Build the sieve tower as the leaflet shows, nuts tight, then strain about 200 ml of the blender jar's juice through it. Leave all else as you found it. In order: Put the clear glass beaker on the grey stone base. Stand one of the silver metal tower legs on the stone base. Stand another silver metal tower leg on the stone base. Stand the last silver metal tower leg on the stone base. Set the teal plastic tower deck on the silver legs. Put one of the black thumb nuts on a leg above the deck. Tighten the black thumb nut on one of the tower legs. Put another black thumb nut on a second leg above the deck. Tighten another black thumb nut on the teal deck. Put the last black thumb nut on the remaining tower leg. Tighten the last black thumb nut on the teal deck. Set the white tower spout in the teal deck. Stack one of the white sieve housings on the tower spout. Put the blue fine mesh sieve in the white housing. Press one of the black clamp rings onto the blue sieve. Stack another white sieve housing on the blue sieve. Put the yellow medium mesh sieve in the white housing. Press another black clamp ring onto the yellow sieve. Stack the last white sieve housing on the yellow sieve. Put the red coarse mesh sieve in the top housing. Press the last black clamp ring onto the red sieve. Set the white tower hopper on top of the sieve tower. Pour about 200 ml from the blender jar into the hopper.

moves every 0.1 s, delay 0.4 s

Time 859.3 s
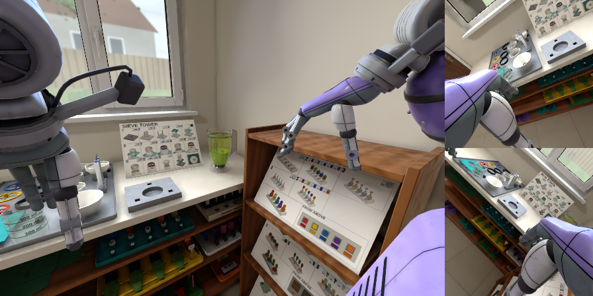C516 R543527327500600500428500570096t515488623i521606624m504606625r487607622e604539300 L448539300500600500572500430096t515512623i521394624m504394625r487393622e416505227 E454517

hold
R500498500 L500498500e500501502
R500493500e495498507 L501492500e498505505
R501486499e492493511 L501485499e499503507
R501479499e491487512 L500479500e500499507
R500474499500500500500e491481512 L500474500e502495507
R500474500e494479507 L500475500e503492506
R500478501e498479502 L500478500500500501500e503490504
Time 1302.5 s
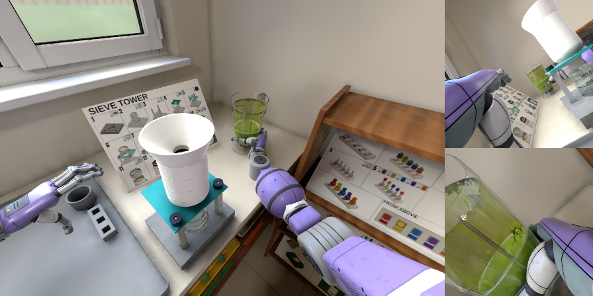C539 R527608408447510584585500553096t515468610i521610622m504613622r488611619e554594285 L416597315548571552452571448096t516536606i521370607m504369608r487369605e402590211 E482539

Ri500501499m500494500
Rm500495500r500495500
Rm500495500r500496500
Rm500494500r500496500
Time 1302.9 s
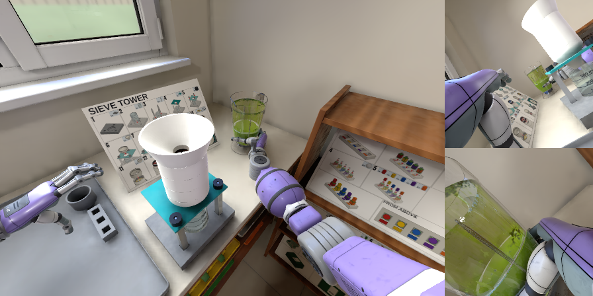C539 R527608408447510584585500553096t515467610i521606624m504607625r488605621e553594285 L416597315548571552452571448096t516536606i521370607m504369608r487369605e402590211 E482539

Rm500495500r500496500
Rm500495500r500496500
Rm500495500r500496500
Rm500495500r500496500
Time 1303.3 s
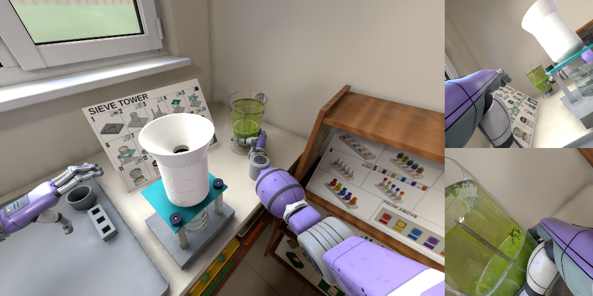C539 R527608408447510584584500554096t515467610i521606624m504600625r488598622e554594285 L416597315548571552452571448096t516536606i521370607m504369608r487369605e402590211 E482539

Rm500495500r500496500
Rm500495500r500495500
Rt500502501i500498501m500499500r500502500
Rt500507504i500495502m500499500
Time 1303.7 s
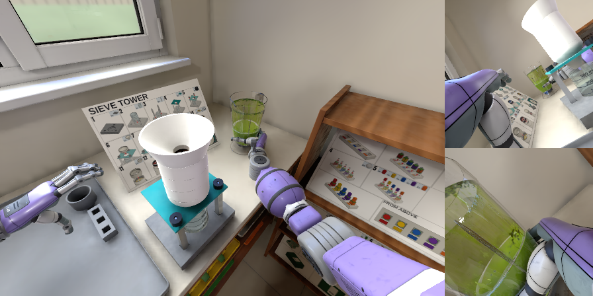C539 R527608408447510584584500554096t515466609i521605624m504593625r488593622e554594285 L416597315548571552452571448096t516536606i521370607m504369608r487369605e402590211 E482539

Rt500507505r500503500
Rt500507505m500497500
hold
Rt501504503
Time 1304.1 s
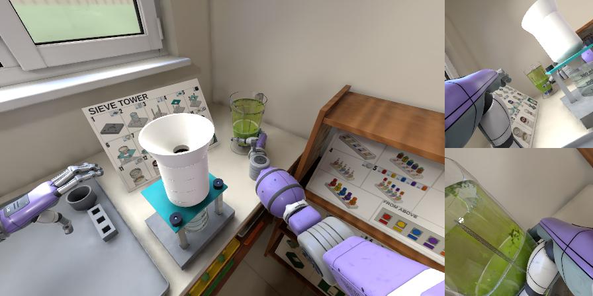C539 R527608408447510584584500554096t515467610i521603625m504592625r488592622e554594285 L416597315548571552452571448096t516536606i521370607m504369608r487369605e402590211 E482539

R500497500t501505503i500496501
R500495500
R500491500t501506503i500495501m500496500
R499488501t502507504
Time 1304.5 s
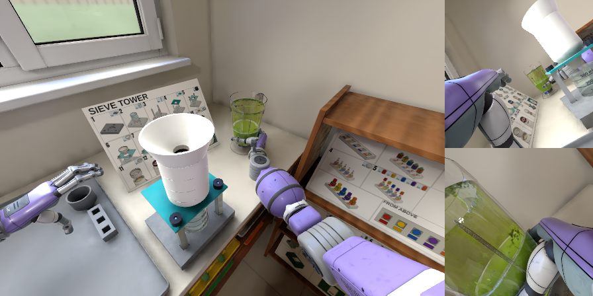C539 R527608408447510584584500554096t515469612i521603625m504591625r488593622e554594285 L416597315548571552452571448096t516536606i521370607m504369608r487369605e402590211 E482539

Rt503508505
R500495500t504509505i501495501
R501496499t504509505m501495499
hold
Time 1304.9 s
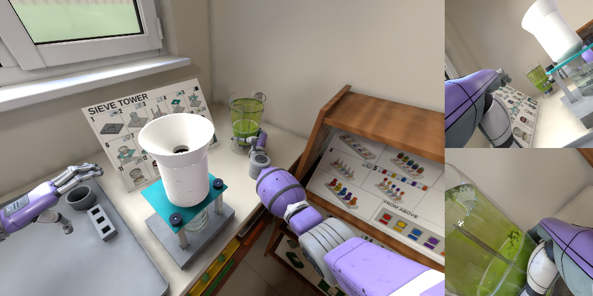C539 R527607408447510584584500554096t513468611i520601626m504591625r488593622e554595285 L416597314548571552452571448096t516536606i521370607m504369608r487369605e402590210 E482539

hold
hold
hold
R500500500
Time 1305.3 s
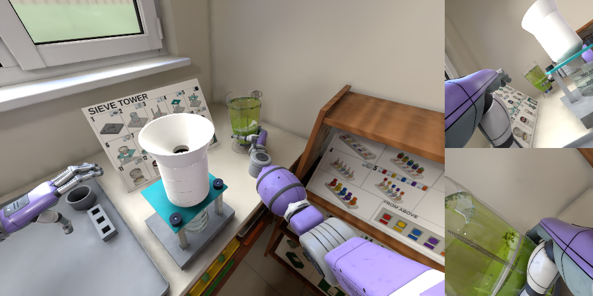C539 R527605408447510584584500554096t513469612i520600626m503590625r488593622e554594285 L416597314548571552452571448096t516536606i521370607m504369608r487369605e402590210 E482539

R500501500
R499502500
R499503500
R499504500
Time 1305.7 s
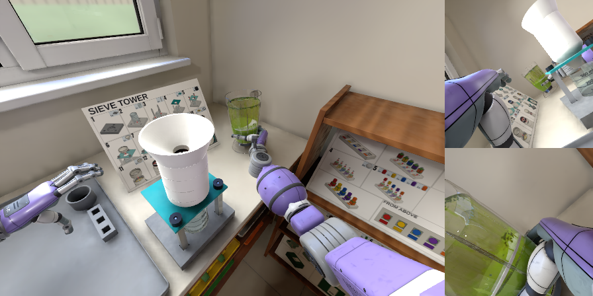C539 R527605408447510584584500554096t514470612i520600626m504590625r488593622e555594285 L416597315548571552452571448096t516536606i521370607m504369608r487369605e402590210 E482539

R499504500
Ri501494501m500495500
R500501500t502510505
R500501500
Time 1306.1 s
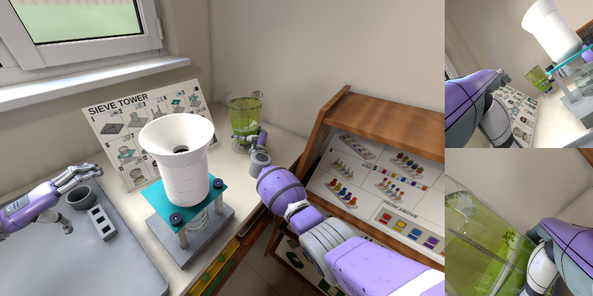C539 R527606408447510584584500554096t515470612i520600626m504590625r488593622e554594285 L416597315548571552452571448096t516536606i521370607m504369608r487369605e402590211 E482539

Rt501512506i500493502m500494500
hold
Rt501513507i500491502m500493500
R500501501t501509505i501493502m500494500
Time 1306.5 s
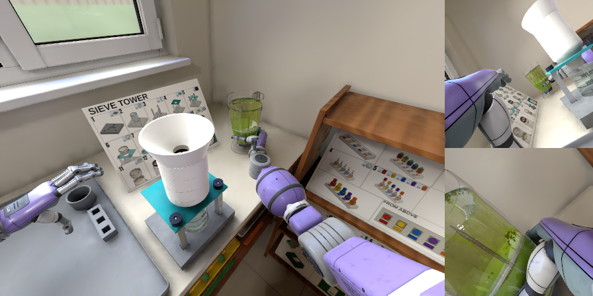C539 R527607408447510584584500554096t515469612i521600626m504590625r488593622e554594285 L416597315548571552452571448096t516536606i521370607m504369608r487369605e402590211 E482539

Rt500502501i500498501m500498500
R499500500t500498499i500501500m500501500r500501500
Rt501498498i500501500r500502500
Rt501498498i501501500m500501500r500503500
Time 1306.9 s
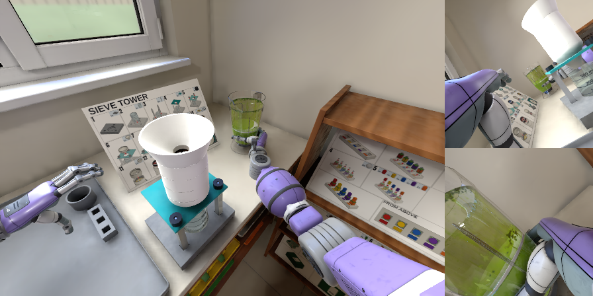C539 R527607408447510584584500554096t515472614i520600626m504591626r488593622e554594285 L416597315548571552452571448096t516536606i521370607m504369608r487369605e402590211 E482539

Rt501499498i501502500m500502500r500503500
Rt502498497i501510495m500507499r500507500
Rt503498497i501520487m500519497r500517496
Rt503498497i501521485m500524491r500521492
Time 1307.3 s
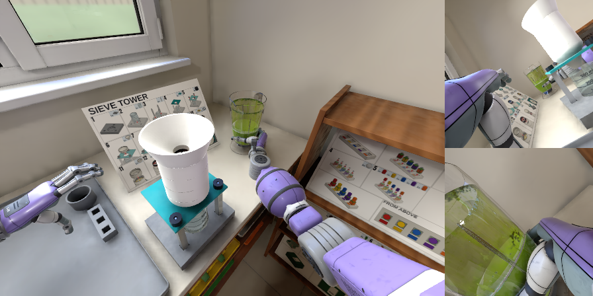C539 R527607408447510584584500554096t514468611i520602625m504593626r488594622e554595285 L416597315548571552452571448096t516536606i521370607m504369608r487369605e402590210 E482539

Rt502498498i500516488m500525486r500526485
Rm500514490
Ri500503498m500510492r500510493
Rt502500501
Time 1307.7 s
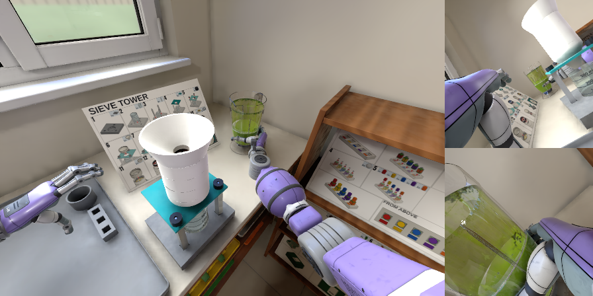C539 R527607408447510584584500554096t514464606i521616617m504606624r488607620e554595285 L416597315548571552452571448096t516536606i521370607m504369608r487369605e402590211 E482539

Rm500503498r500501499
hold
hold
R498500500t501501500
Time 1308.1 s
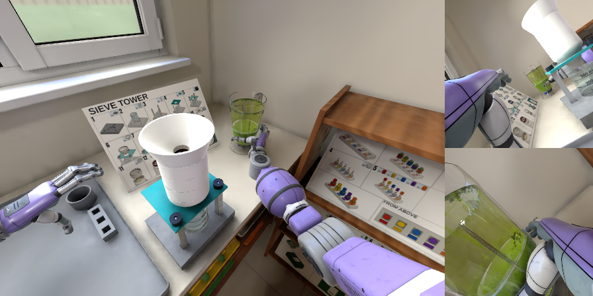C539 R527607408447510584584500554096t515463605i521627609m504626611r488628607e554595285 L416597315548571552452571448096t516536606i521370607m504369608r487369605e402590211 E482539

R495501499
R493502499
R493502499t500501501
R495502501t499500501
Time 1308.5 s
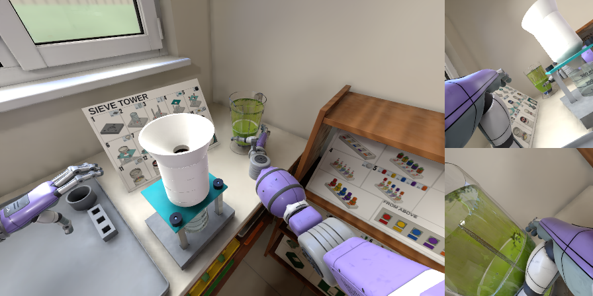C539 R527607408447510584584500554096t516463606i521627609m504628610r488629606e554595285 L416597315548571552452571448096t516536606i521370607m504369608r487369605e402590211 E482539

R497501502
hold
hold
hold
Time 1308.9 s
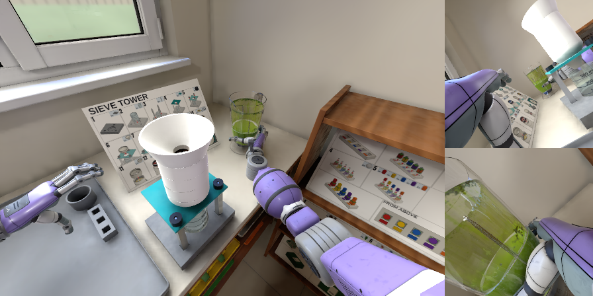C539 R524608407447510584584500554096t516464606i521627609m504628610r488629606e552595285 L416597315548571552452571448096t516536606i521370607m504369608r487369605e402590211 E482539

Rt500505504i500496503m500495504r500495504
Rt500505505i500496504
Rm500495504r500495504
Rt500503503i500496503m500495504r500496504
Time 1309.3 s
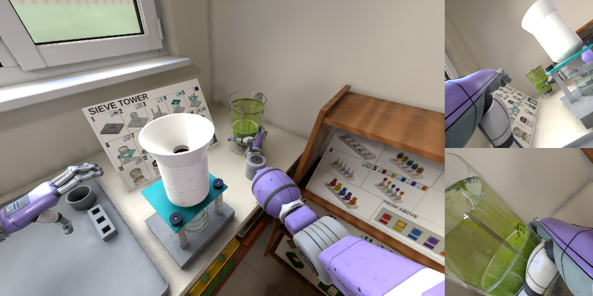C539 R524608408447510584584500554096t515464607i521627609m504628610r488629606e551594286 L416597315548571552452571448096t516536606i521370607m504369608r487369605e402590211 E482539

Rt500503502i500495504m500496504r500496504
Rt500503502i500495504m500495504r500495504
R500500501t500503502i500496504m500495504r500494504
Rt500503502i500495504m500494504r500494504
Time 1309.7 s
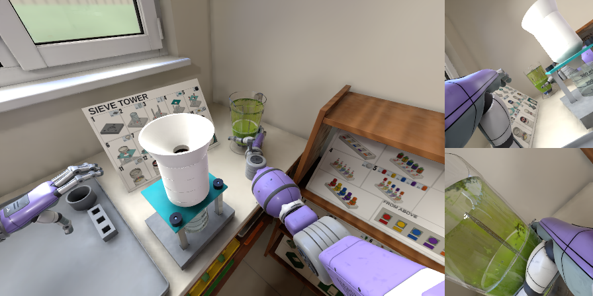C539 R524608408447510584584500554096t515469611i521624612m504623614r488624610e551594286 L416597315548571552452571448096t516536606i521370607m504369608r487369605e402590211 E482539

Rt500503502i500493504m500494503r500494504
Rt500504502i500492504m500494503r500494503
Rt500505502i500493504m500495503r500494503
Rt500505503i500498502m500495503r500494503
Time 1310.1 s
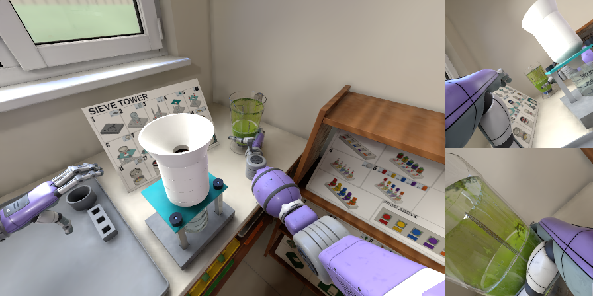C539 R524608408447510584584500554096t515473614i521618617m504617620r488617616e551594286 L416597315548571552452571448096t516536606i521370607m504369608r487369605e402590211 E482539

Rt500504502i500501499m500495502
Rt500503502i500500499m500495501r500495501
Rt500498499i500499499m500495500r500495500
Ri500500499m500494500r500495500
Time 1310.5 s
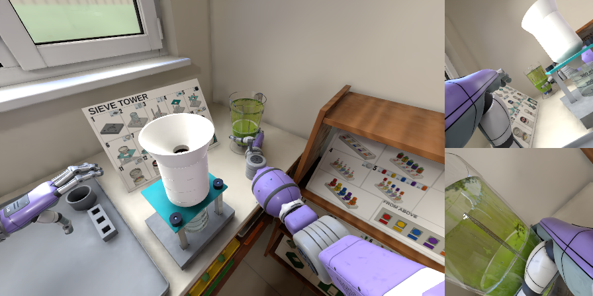C539 R524608408447510584585500553096t515479618i521612622m504609624r488609620e551594286 L416597315548571552452571448096t516536606i521370607m504369608r487369605e402590211 E482539

Rm500494500r500495500
Rm500494501r500494500
Rm500494501r499494500
R500500500m500495500r499494500
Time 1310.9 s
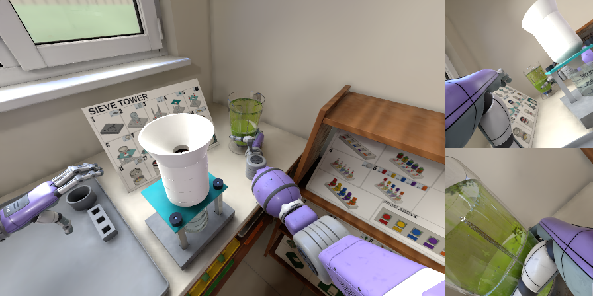C539 R524608408447510584584500554096t515479618i521611622m504602625r488602621e551594286 L416597315548571552452571448096t516536606i521370607m504369608r487369605e402590211 E482539

Rm500496500r500494500
Rt500501500i500499500m500501499r500501500
Rt500508503i500492503m500499500
Rr500503500
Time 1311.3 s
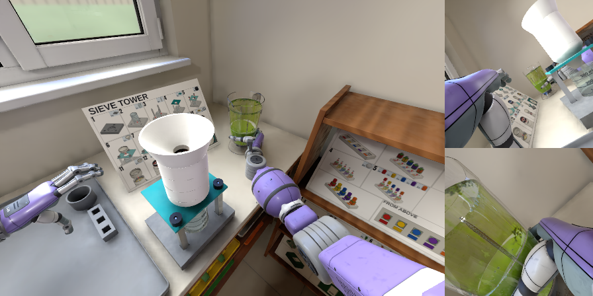C539 R524608408447510584584500554096t515478617i521610622m504595626r487595621e551594286 L416597315548571552452571448096t516536606i521370607m504369608r487369605e402590211 E482539

hold
Rt500503501
hold
hold
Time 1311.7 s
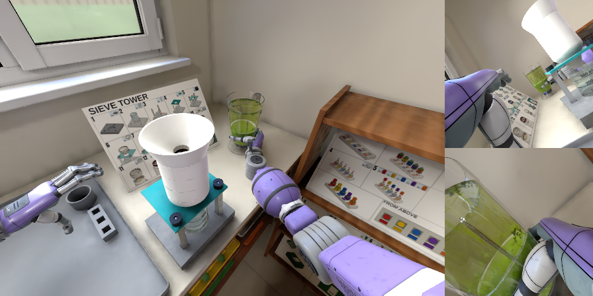C539 R524608408447510584584500554096t515481619i521607624m504595625r487595621e551594286 L416597315548571552452571448096t516536606i521370607m504369608r487369605e402590211 E482539

hold
hold
hold
hold
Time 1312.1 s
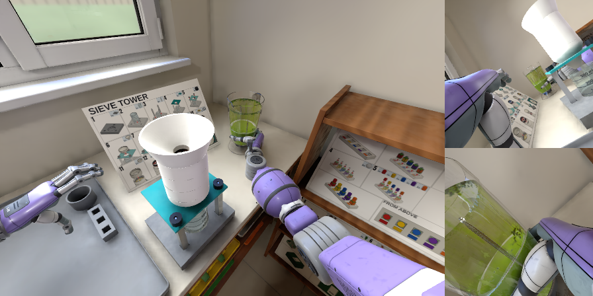C539 R524608408447510584584500554096t515482619i521607624m504595625r487596621e551594285 L416597315548571552452571448096t516536606i521370607m504369608r487369605e402590211 E482539

hold
R500498501
R500495501
R500491501
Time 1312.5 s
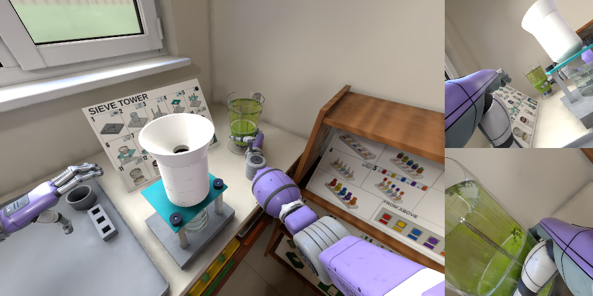C539 R524608408447510584584500554096t515482619i521607624m504595625r487596621e551594286 L416597315548571552452571448096t516536606i521370607m504369608r487369605e402590211 E482539

R499489500
R499491500t503503501m500498500
Rt505504502i501495502
R501496500
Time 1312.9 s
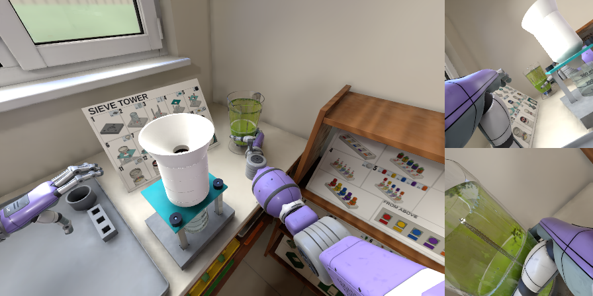C539 R524607408447510584584500554096t513482619i520607624m504595625r487596621e552594285 L416597314548571552452571448096t516536606i521370607m504369608r487369605e402590210 E482539

hold
R500497499t506505502i501495502m500496500
Rt505506502
Rt505507502i501494502
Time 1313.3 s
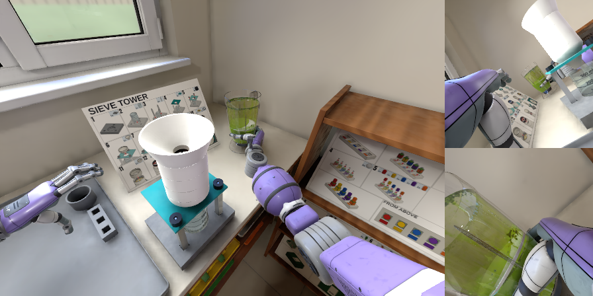C539 R524605408447510584584500554096t512482619i520606624m504595625r487596621e552594285 L416597315548571552452571448096t516536606i521370607m504369608r487369605e402590210 E482539

R500498500
R501494501504498502500t505509502i501493502m501494500r499499500
R502490501508495504500
R502488501509494505500t505510502i501492502m502493500r500500501
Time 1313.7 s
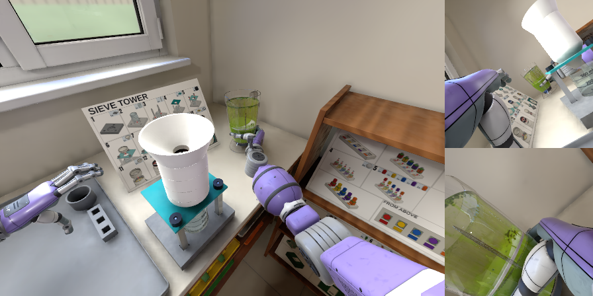C539 R524604408447510584584500554096t513483620i520606624m503595625r487596621e552594285 L416597315548571552452571448096t516536606i521370607m504369608r487369605e402590210 E482539

R501489501508495505500t505511503i501492503m502491501r501500500
R500491500506497504500
Rt504512503i500491503m503489500
hold
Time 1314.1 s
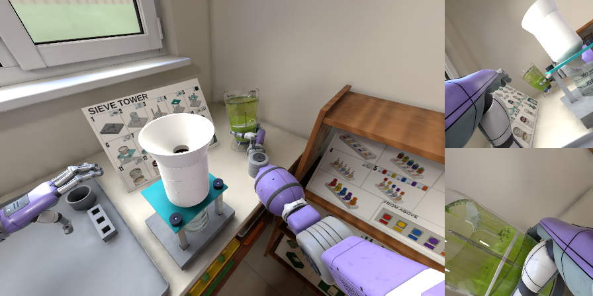C539 R524602408443502582582499557096t514485620i520605624m502596625r487595621e553594285 L416597314548571552452571448096t516536606i521370607m504369608r487369605e402590210 E482539

Rt504514503i500489503m503487500
hold
Rt505516503i500488503
R500497499
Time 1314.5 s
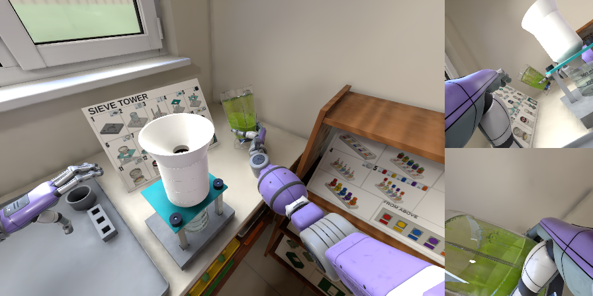C539 R524600408440495580580499560096t513485621i520605624m502597626r488595621e555593286 L416597314548571552452571448096t516536606i521370607m504369608r487369605e402590210 E482539

R500496499t505518503i500487503m503485499
hold
Rt504520503i500485504
R500498499
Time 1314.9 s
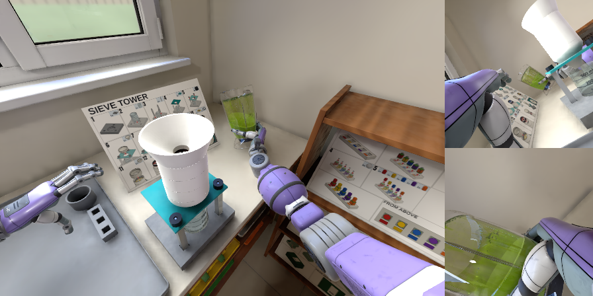C539 R524600408440495580580499560096t513486621i520604625m502597626r488595621e555593286 L416597314548571552452571448096t516536606i521370607m504369608r487369605e402590210 E482539

Rt504522503i500483504m503483500
R500499499
R500501499t504524503i500482504
R500502499
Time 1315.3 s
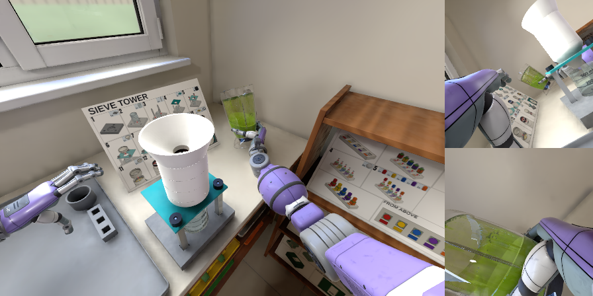C539 R524599408440495580580499560096t513486622i520605625m502598626r488595621e555593286 L416597314548571552452571448096t516536606i521370607m504369608r487369605e402590210 E482539

R500502500t504526503i499481504m503482499
R500501499t504527503m504481499
R501501497t504528503i499480504
R502501495500500499500t504529503i499479504m504480499
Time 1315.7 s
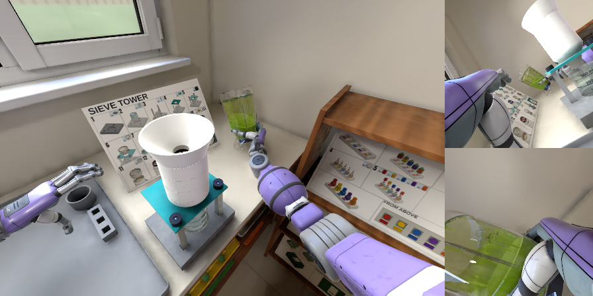C539 R524600408440495580580499560096t513486622i520604625m502597626r488595621e555593286 L416597314548571552452571448096t516536606i521370607m504369608r487369605e402590210 E482539

R503501494t503530503i499478505
R504501493500500499500t503531502i499477504m503479498
R505501492499500498500
R505501493
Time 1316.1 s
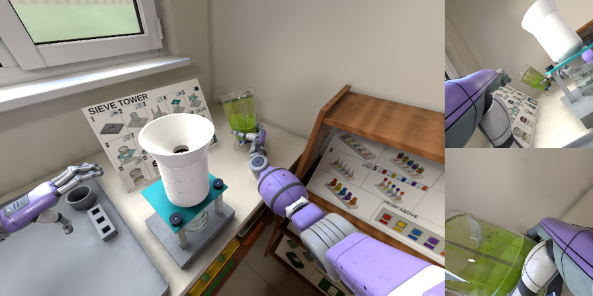C539 R525602408440495580580499560096t514487622i520604625m503598626r488595621e555593286 L416597315548571552452571448096t516536606i521370607m504369608r487369605e402590210 E482539

R504502494t500531502i499475505
R503502495500500499500
R502502496t498530502i500475505
R501501497499500499500
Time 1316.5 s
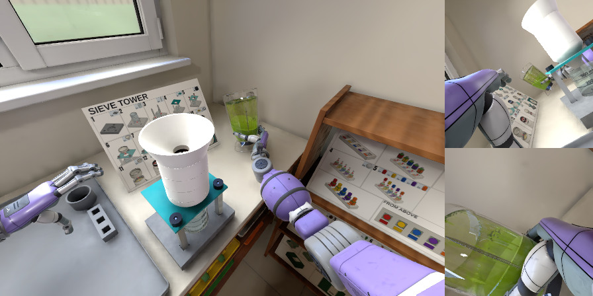C539 R527602405440497580580498560096t516487622i519606624m504598626r488595621e557595283 L416597314548571552452571448096t516536606i521370607m504369608r487369605e402590210 E482539

Rt496530502m501479499
R500501500
hold
hold
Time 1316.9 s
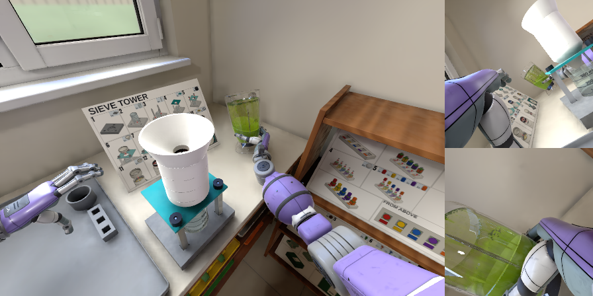C539 R528603403440497580580497560096t517487622i520606624m504598626r488595621e558597281 L416597315548571552452571448096t516536606i521370607m504369608r487369605e402590211 E482539

R500503499t495529502
R501503498499500499500
R501504497
R502504496499500498500t494529502i499474505
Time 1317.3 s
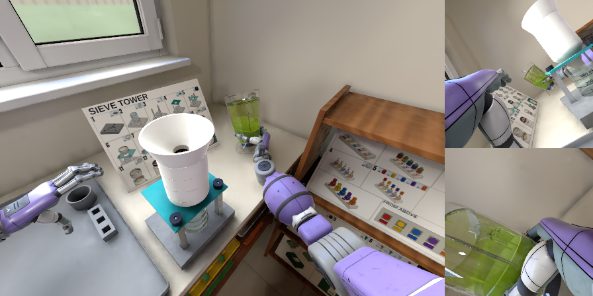C539 R528603403440497580580497560096t517487622i521606624m504598627r488595621e558597281 L416597315548571552452571448096t516536606i521370607m504369608r487369605e402590211 E482539

R503505495
R504506494498500498500e507502494
R504506493498500498500
R503507493498500498500
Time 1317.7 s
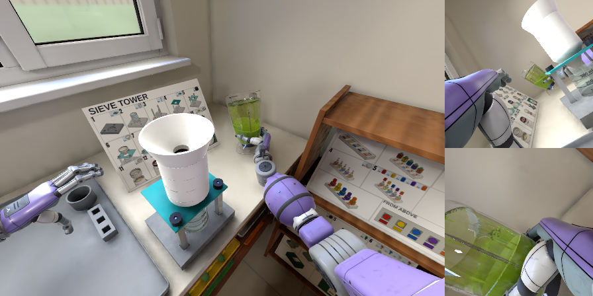C539 R528603402440498580580497560096t517487622i521606624m505598627r488595621e559597280 L416597315548571552452571448096t516536606i521370607m504369608r487369605e402590211 E482539

R502507494498501498500
R503507495498501497500t493529502m500479498
R502507496
R502508496
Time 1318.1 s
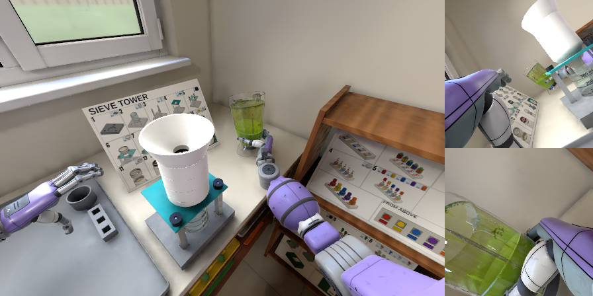C539 R530605399440500580580496560096t517487622i521606624m505597627r488595621e561599278 L416597315548571552452571448096t516536606i521370607m504369608r487369605e402590211 E482539

R501508497498500498500
R500507498i500473505m499480498
hold
hold
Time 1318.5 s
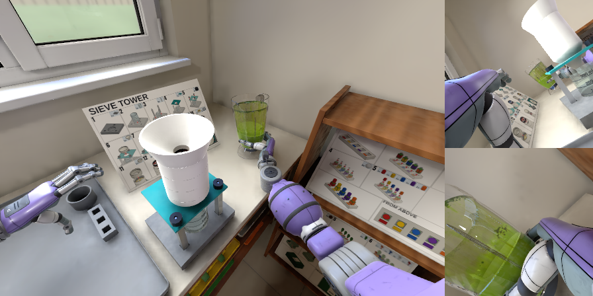C539 R532606397441502581581495559096t517487623i521606624m506597627r489595621e562600275 L416597315548571552452571448096t516536606i521370607m504369608r487369605e402590211 E482539

hold
R500503500
R501503500498500499500
R501504499497500499500
